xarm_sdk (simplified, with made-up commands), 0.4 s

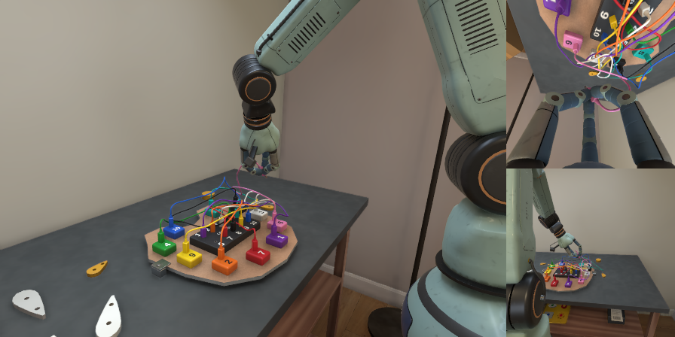R 407 -41 941, 19 -49 -85, 96 -10 27, 2, tips 0 -6 144, 10 2 144, -11 3 144. Base. Camera 34 569 1143, 53 -80 -27, -83 -56 3
arm.set_servo_cartesian([407.0, -40.8, 941.4, 162.5, 26.8, 75.9])
arm.set_gripper_position(13)
arm.move_thumb(0.0, -6.2, 143.5)
arm.move_index(9.8, 2.3, 144.2)
arm.move_middle(-10.7, 2.9, 143.9)
base.move(0.0, 0.0, 0.0)

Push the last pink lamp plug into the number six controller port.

arm.set_servo_cartesian([411.4, 14.5, 937.6, 153.6, 19.3, 58.8])
arm.set_gripper_position(121)
arm.move_thumb(0.0, 7.9, 134.5)
arm.move_index(-23.2, -7.7, 118.2)
arm.move_middle(21.3, -7.1, 118.9)
